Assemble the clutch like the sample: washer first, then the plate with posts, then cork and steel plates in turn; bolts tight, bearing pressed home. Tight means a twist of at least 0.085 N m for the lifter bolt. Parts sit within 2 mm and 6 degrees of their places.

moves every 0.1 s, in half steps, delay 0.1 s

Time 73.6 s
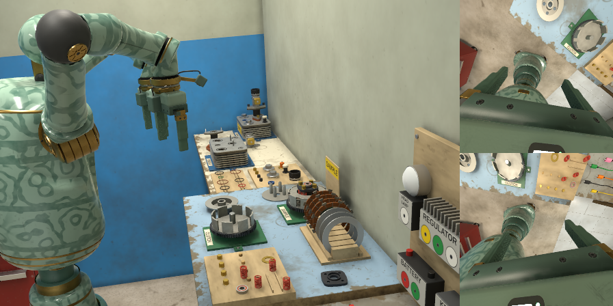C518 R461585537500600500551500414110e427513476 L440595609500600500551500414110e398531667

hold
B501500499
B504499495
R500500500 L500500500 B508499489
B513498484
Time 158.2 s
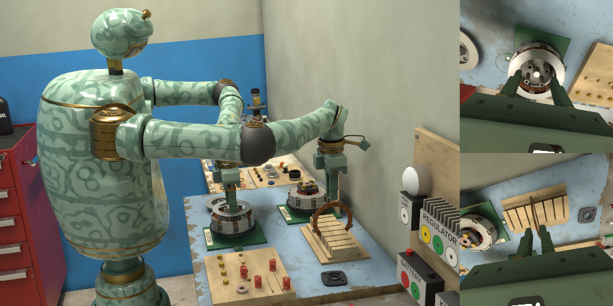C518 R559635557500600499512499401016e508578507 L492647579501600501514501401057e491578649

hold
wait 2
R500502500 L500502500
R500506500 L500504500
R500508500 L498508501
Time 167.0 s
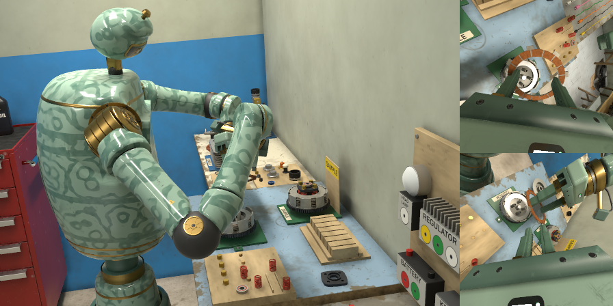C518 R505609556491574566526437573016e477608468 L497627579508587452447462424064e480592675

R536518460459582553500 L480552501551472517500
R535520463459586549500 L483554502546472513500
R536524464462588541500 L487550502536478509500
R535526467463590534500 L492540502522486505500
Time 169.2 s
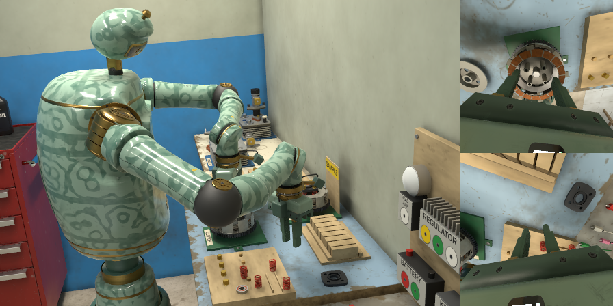C518 R528653531500600499561499421027e488595471 L492647579501600500475500403064e491581650

L497506499
L498508501
L500508500501502497500
L500510500
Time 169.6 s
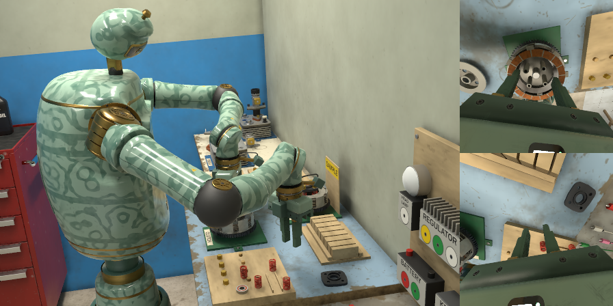C518 R528653531500600499561499421027e488595471 L492648579501600500475500403064e491582650

L498510501
L498508501
L500508500
L500508500
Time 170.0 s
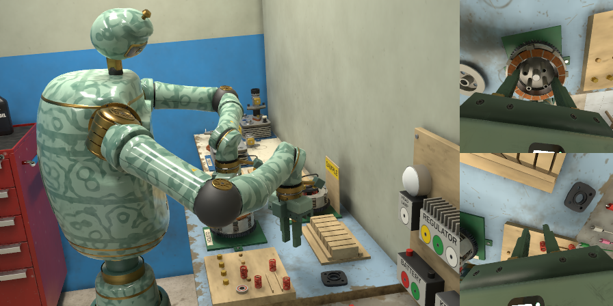C518 R528653531500600499561499421027e488595471 L492650579502600500475501403064e490584650

L498508501
L498508501
hold
hold
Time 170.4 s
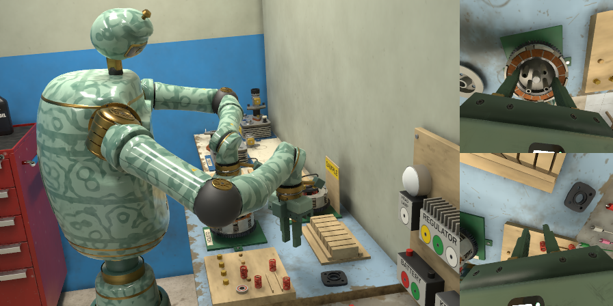C518 R528653531500600499561499421027e488595471 L492652579502600500475501403064e490585650

L499500498500500500490
L499500498500500500490
hold
L498500501
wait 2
L500484500500500500503
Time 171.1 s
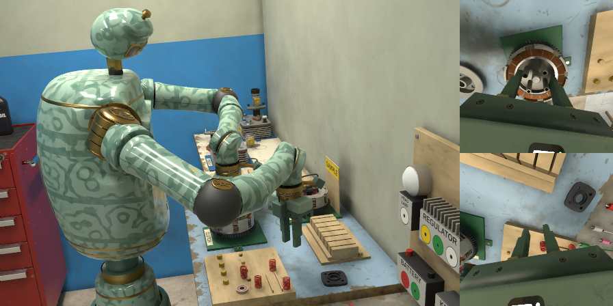C518 R528653531500600499561499421027e488595471 L492652579502600500475501403054e490585650

L498470501500500500503
L499462507
L501464520
L502478550500502500500e490490552
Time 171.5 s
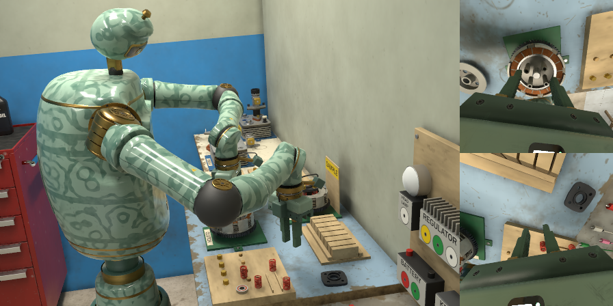C518 R528653531500600499561499421027e488595471 L492647579502600500475501403057e491581650

L503494583500504500478e478504582
L503508601501506502500e467510596
L502516608501506502500
L504522607501504502500
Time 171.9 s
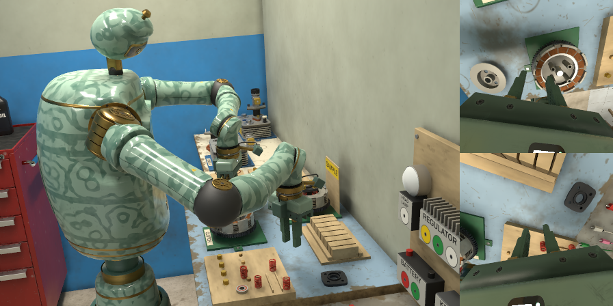C518 R528653531500600499562499421027e488595471 L493645595502600500472500404035e487581666

L504526607501504502500
L503526606500506500500
L503526606
L503526601503504501500
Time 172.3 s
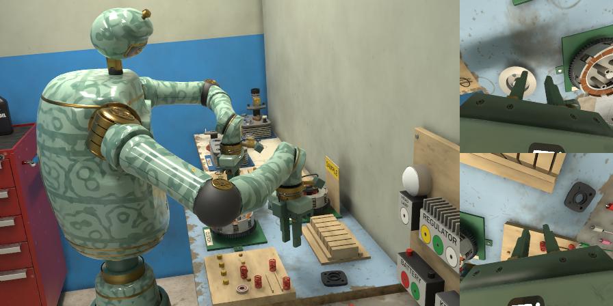C518 R528653531500600499561499421027e488595471 L495650619501600500468500405035e474584687

L502526590503504501500
L501522571
L501518548500502500500
L501514529
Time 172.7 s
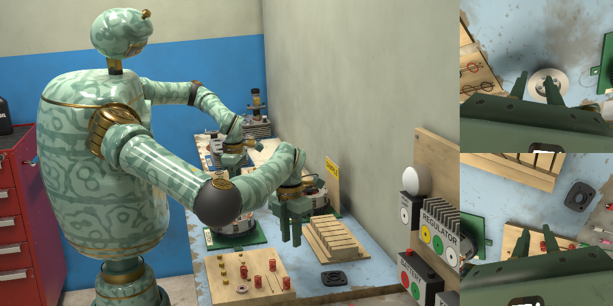C518 R528653531500600499561499421027e488595471 L495656638501600500466501406035e461586700

L500510513
L501504506
hold
hold
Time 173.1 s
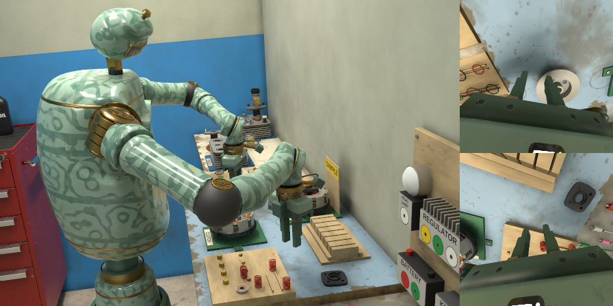C518 R528653531500600499561499421027e488595471 L496658643501600500465500406035e458587702

hold
hold
B497498500
B489492500
B479485500
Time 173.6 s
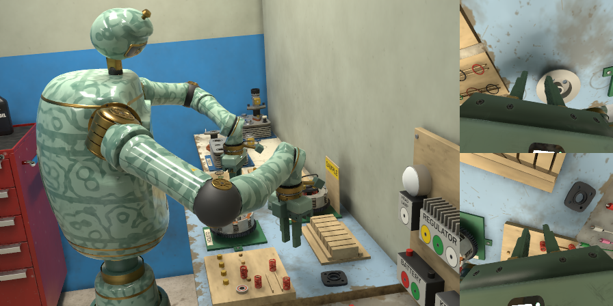C518 R528653530500600499562499421027e487595471 L495659642501600500465500406035e457587702

B472481501
R496498495 B471480501
B476484501
L501502502 B487491500
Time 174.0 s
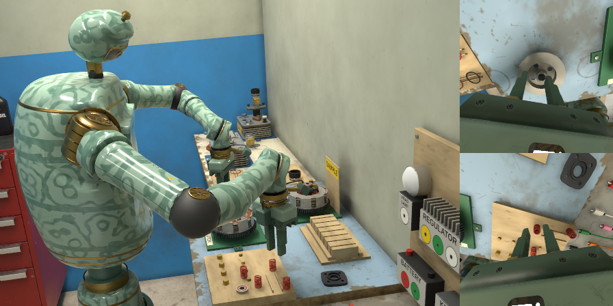C518 R518653521500600499562499421027e478595462 L485658633501600500465501406035e448587693

hold
hold
hold
hold
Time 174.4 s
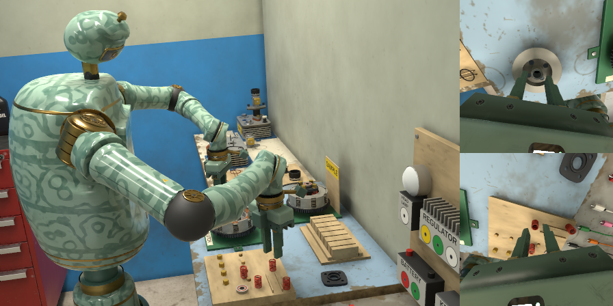C518 R516653519500600499562499421027e475595459 L483659631501600500465501406035e445587690

hold
hold
L500502500
R496502502 L499508498
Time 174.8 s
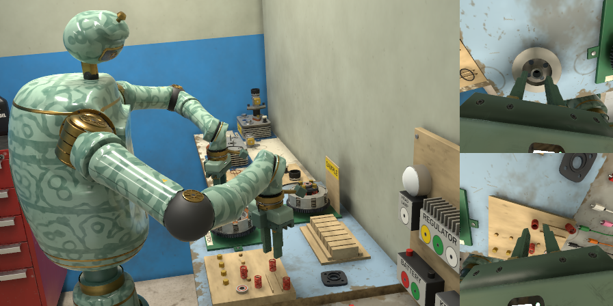C518 R515653519500600499562499421027e475595459 L483659631501600500465501406035e445587690

R493506504 L496518497
R495518503 L496526497501498502500
R498528501 L497526499
R499526498 L499518498
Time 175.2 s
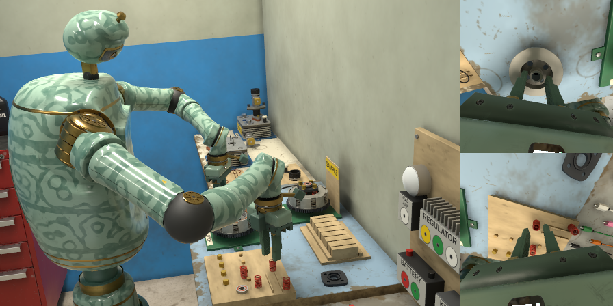C518 R515656520500600499562499421027e475596460 L482663631500600501466501406035e445589689

R499516498 L499512498
hold
hold
hold
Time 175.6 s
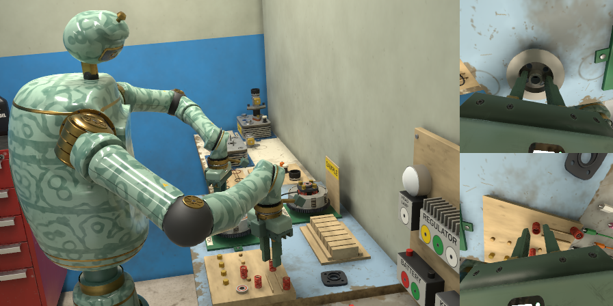C518 R515659519500600499562499421027e474598460 L482665630500600501466501406035e445590688

hold
hold
L501500502
L502502504499500498483
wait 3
L498498501
L498484501500500500490
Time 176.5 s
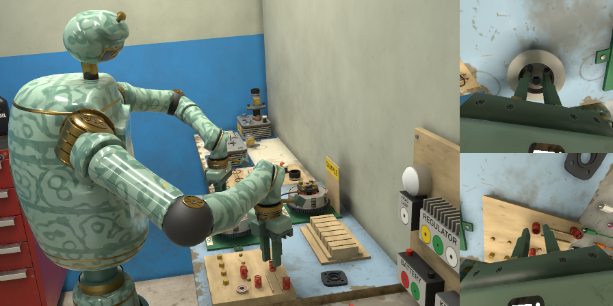C518 R515659519500600499562499421027e474598460 L483666631501600500466501406026e445590689

L501466497
L503446487500496500500
L504434471501492502500
L511436441501486502500
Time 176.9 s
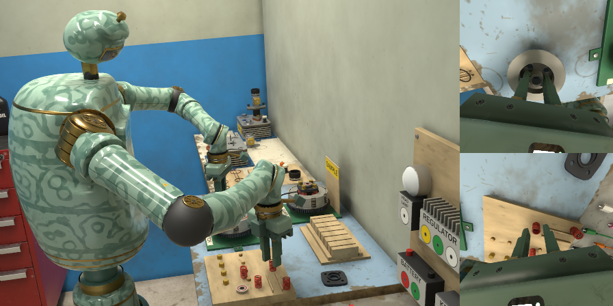C518 R515659519500600499562499421027e474598460 L483659630501600500467500405026e445587689

R500500500 L519444415500478500500
L520454401500474500500
L520460396500472500500
L520466395500472500500
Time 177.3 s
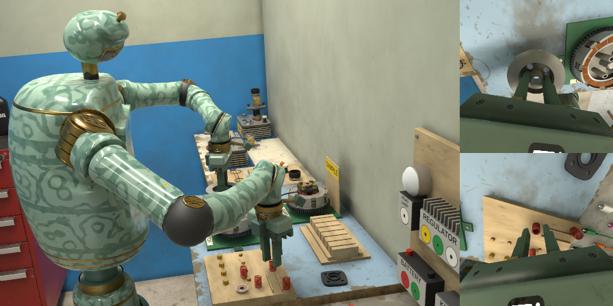C518 R515659519500600499562499421027e474598460 L486647613500600501482501402026e459580679

L520472395499474498500
L520476396499474498500
L519484406499476498500
L513500431499482498500
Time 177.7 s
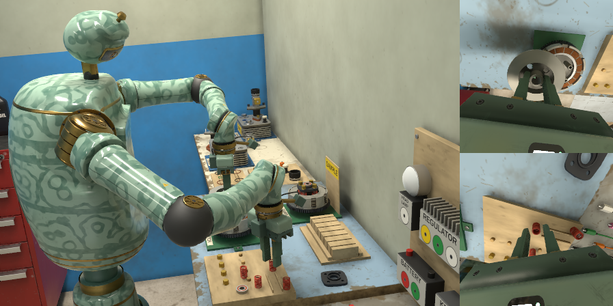C518 R515659519500600499562499421027e474598460 L490641590500600501503501400026e472574658

L507512456497488499500
L504516480
L502514495500498500500
hold
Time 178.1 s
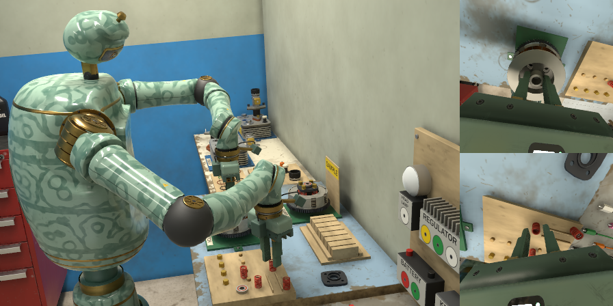C518 R515659519500600499562499421027e474598460 L492642579500600500512500401026e476575648

hold
hold
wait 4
L498500501
L498504501497500499500
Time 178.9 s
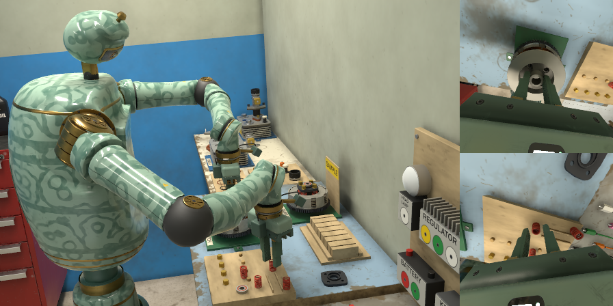C518 R515659519500600499562499421027e474598460 L492643579500600501513501401026e476575648

L498508501
L498508501
L498508501
L498508501
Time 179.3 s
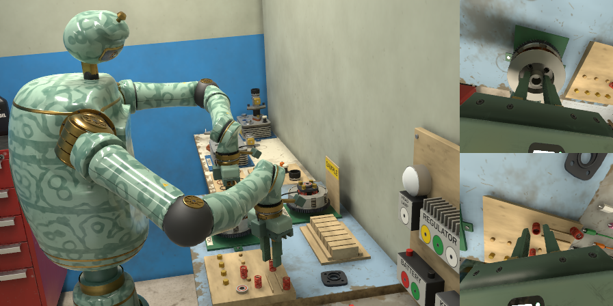C518 R515659519500600499562499421027e474598460 L492645579501600499513499401026e476577648

L498508501
L500508500
L500508500
L498508501
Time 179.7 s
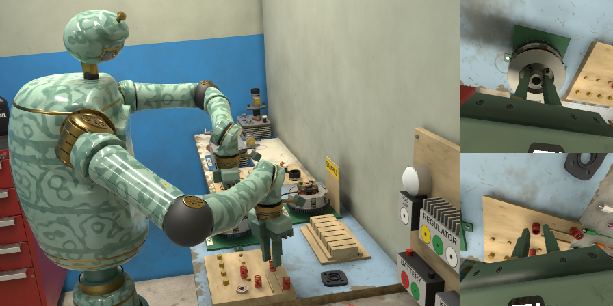C518 R515659519500600499562499421027e474598460 L492647579501600499513499401026e476578648

L498508501
L500508500
L500508500
L498510501
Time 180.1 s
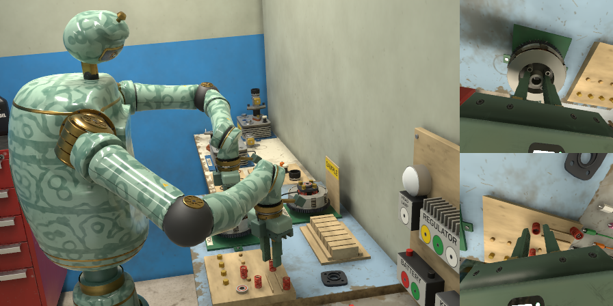C518 R515659519500600499562499421027e474598460 L492649579501600500513499401026e476580648

L498510501
L500508500
L500506500
L498506501e498510501
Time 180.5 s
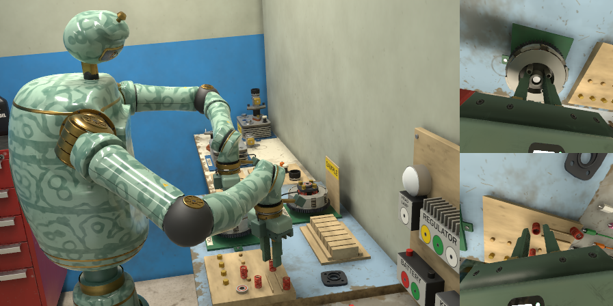C518 R515659519500600499562499421027e474598460 L492652579501600499513499401026e476581648

L498504501e498512501
hold
L500500500500500500510
L500500500500502500507
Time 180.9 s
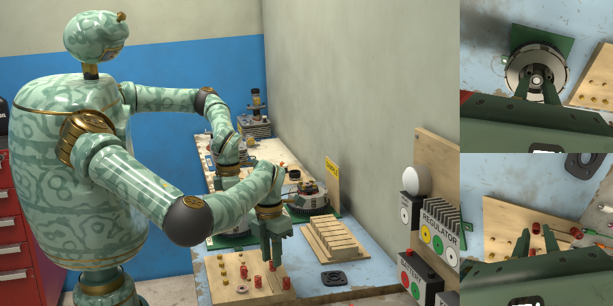C518 R515659519500600499562499421027e474599460 L492653579501600500513500401026e475583648

hold
L497500499500500500500
hold
hold
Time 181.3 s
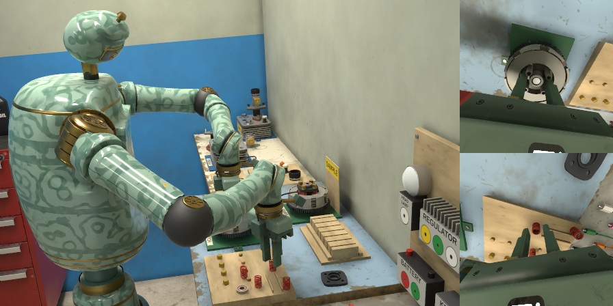C518 R515659519500600499562499421027e474599460 L492653579500600500512500401033e475583648

hold
L500482500
R501500502500500500485 L499462503
L497450513500502500500
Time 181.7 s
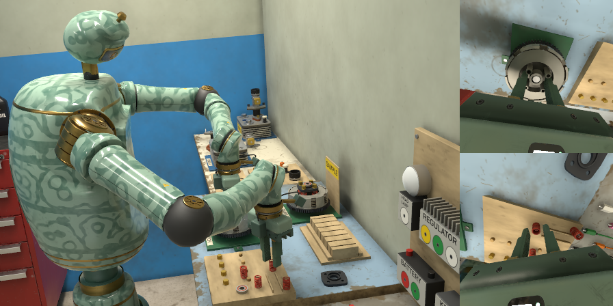C518 R515659519500600499562499421025e474599460 L492650579500600500512500401033e475582648

L495446527500504500500
R498498501 L492442555500510500500
R498496501500500500494 L485442583500514500512
R498486501 L480444601501516502500
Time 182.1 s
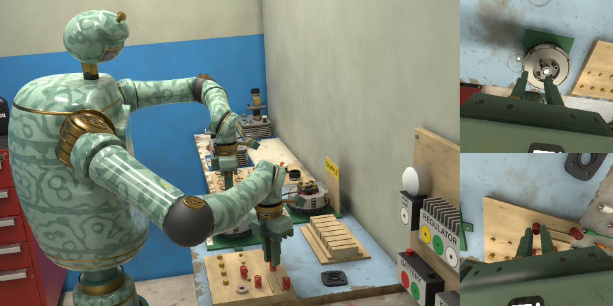C518 R515659519500600499562499421016e474599460 L491638588501600500507499400033e474574655

R496472506 L480450605501518502500
R490462529500496500500 L480454605501520502500e435482590
R481458556500492500500 L480456605501520502500e428488584
R473460580500490500500 L480460605503518501500e425486575
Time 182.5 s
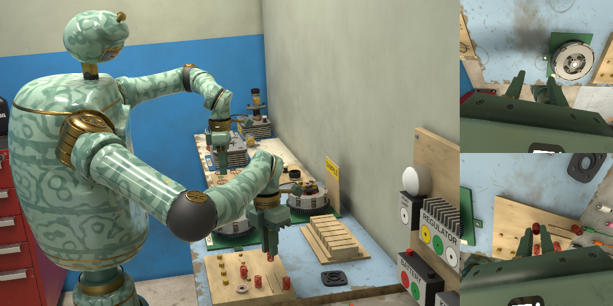C518 R514653524501600499563499422016e476596461 L487627611501600499493499400045e462568676

R468464594500490500500 L482464600503516501500e423488567
R466470599500488500500 L485474579501514502500
R465474602501488502500 L490484556501510502500
R466478604501488502500 L493494537503506501500
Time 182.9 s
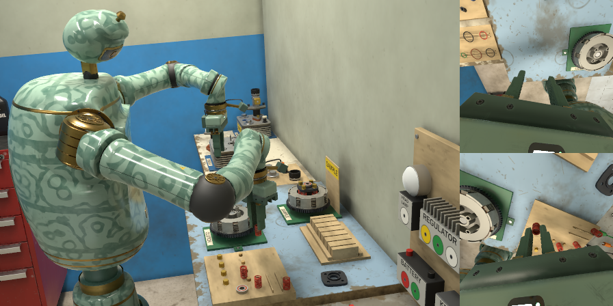C518 R507646545501600499570499428016e485594474 L484621630501600500481500402045e446566690

R465478602500488500500e530494592 L496500520502504499500
R463478603500488500500 L497500508
R466480599501488502500
R471486586503488501500
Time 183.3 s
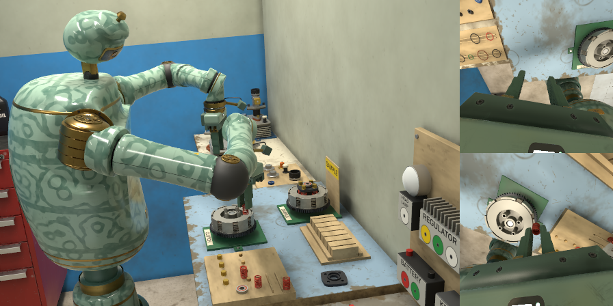C518 R501641568500600498576498435016e492591494 L483620634501600500479500402045e442566693

R476490570502492499500 L500500500
R484498548502494499500
R488504530
R494510514e495516513
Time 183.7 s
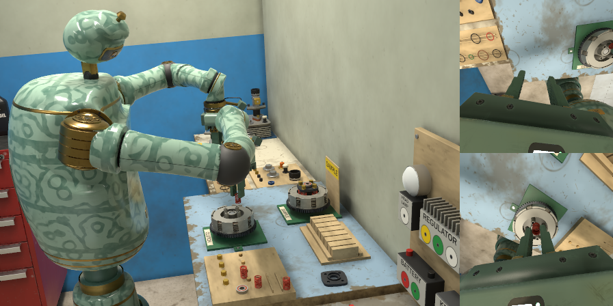C518 R497640581501600499580499439016e494589509 L483620634501600500479501402045e442566693

R499512503
hold
hold
hold
hold
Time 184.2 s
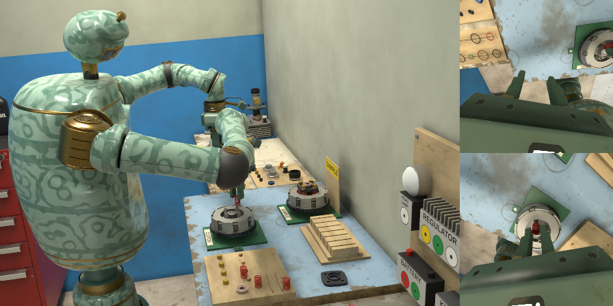C518 R496642582501600499580499439016e493592511 L483620634501600500479501402045e442566693

hold
hold
R498500501
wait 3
R499502498
R496504497
R495508498498498501500
R496510497
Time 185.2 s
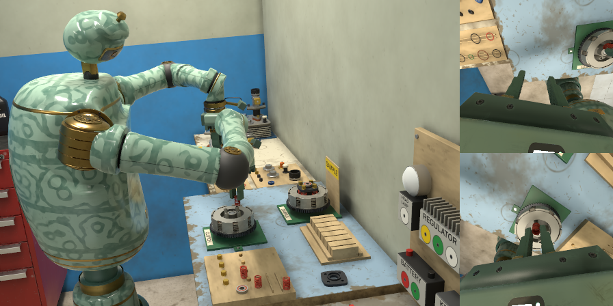C518 R496642582501600499580499439016e493592511 L483620634501600500479501402045e442566693

R497510499
R499510498
R500510500
R500508500
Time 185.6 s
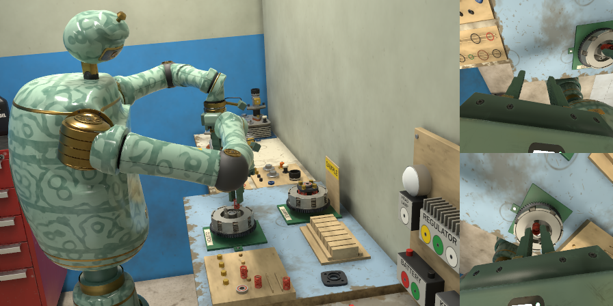C518 R496645582500600498580499440016e493594511 L483620634501600500479501402045e442566693

R498508501
R497510499
R499510498
R500510500
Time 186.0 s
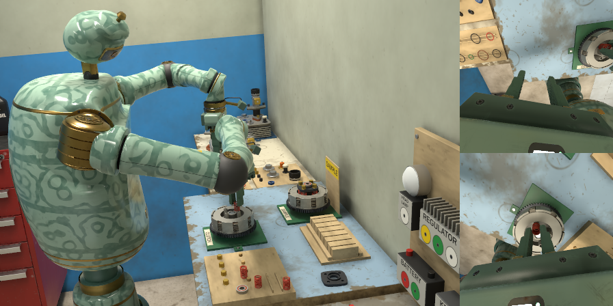C518 R496647582500600498580499440016e492595511 L483620634501600500479501402045e442566693

R500510500
R500510500
R500508500
R498508501
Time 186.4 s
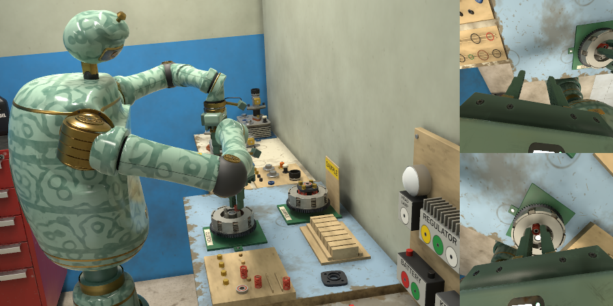C518 R496650582500600498580499440016e492597511 L483620634501600500479501402045e442566693

hold
R499502498
R500500500500500500510
R500500500500500500507
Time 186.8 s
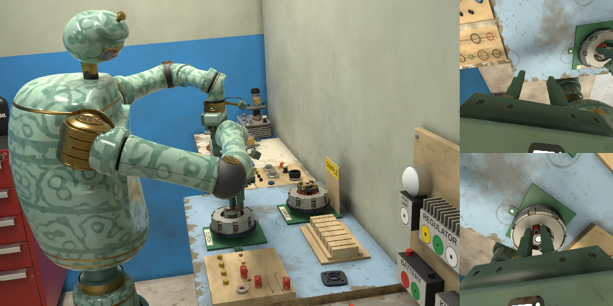C518 R496651582500600499580499440016e491598511 L483620634501600500479501402045e442566693

hold
hold
hold
hold
R499484498
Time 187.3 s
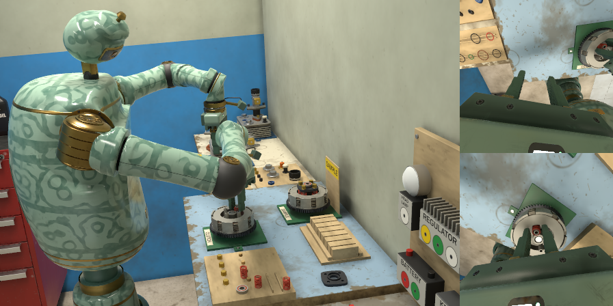C518 R496651582500600498580499440023e491598511 L483620634501600500479501402045e442566693

R498470496
R499466485500502500500
R501468466500504500500
R503480434500508500500
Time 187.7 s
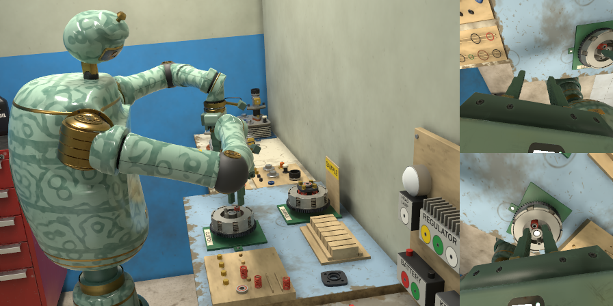C518 R496646581500600499580499440023e493594509 L483620634501600500479501402045e442566693

R503494407500510500504
R505504393500512500500e486504395
R505508388498512501500e475508394
R503512389498512501500
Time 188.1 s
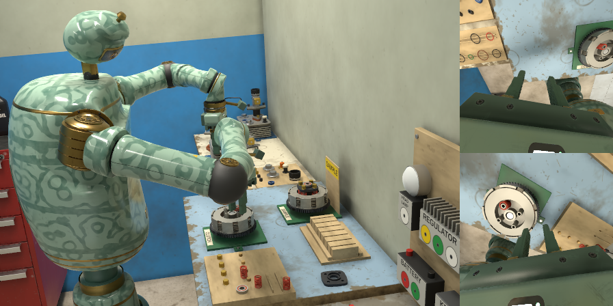C518 R496644560501600499574499433027e492592491 L483620634501600500479500402045e442566693

R504516391497512499500
R505518388497512499500
R504518391500512500500
R505518397500512500500
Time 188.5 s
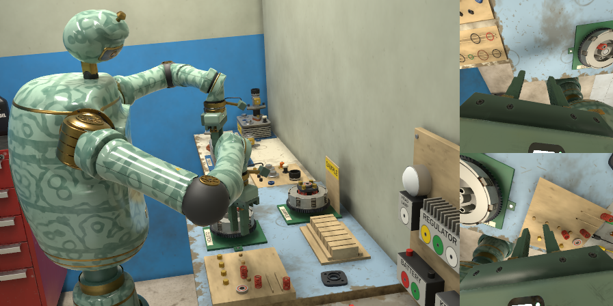C518 R497647535501600499568499427027e482592468 L483620634501600500479500402045e442566693

R504518404498512501500
R502516428498508501500
R502514450499506498500
R503510470499504498500
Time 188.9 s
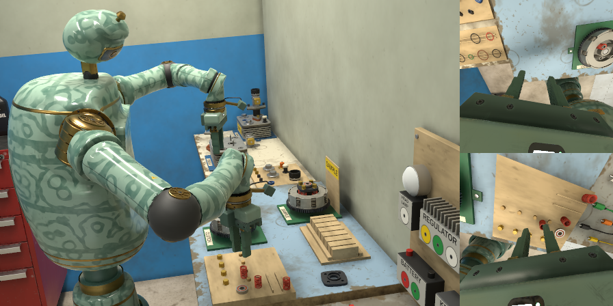C518 R497651517500600499563499422027e470591452 L483620634501600500479501402045e442566693

R501508484
hold
R499502498
hold
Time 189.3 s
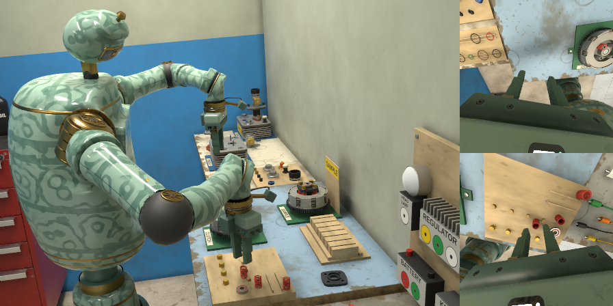C518 R497653514501600499562498421027e466591449 L483620634501600500479501402045e442566693

hold
hold
R499506503
R499516503
R498524501
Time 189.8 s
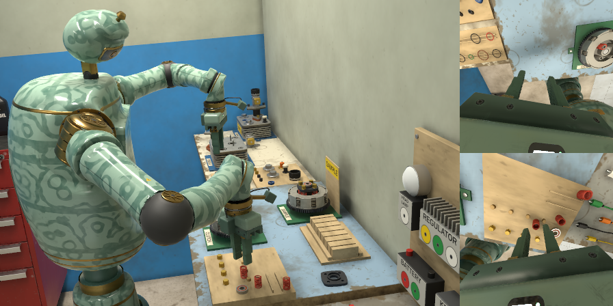C518 R497653514501600498562498421027e467591449 L483620634501600500479501402045e442566693

R500526500
R500520500
R498512501
hold
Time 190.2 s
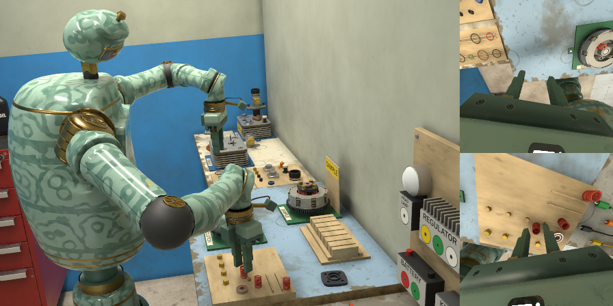C518 R497659514501600498562498421027e466594450 L483620634501600500479501402045e442566693

hold
R500500500
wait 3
R500498500500500500485
hold
hold
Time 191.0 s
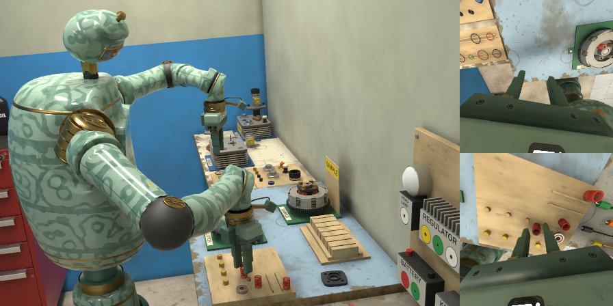C518 R497659514501600498562498421016e466594450 L483620634501600500479501402045e442566693

hold
R498492501500500500495
R498476501
R495462518500498500500
R491454549500494500500
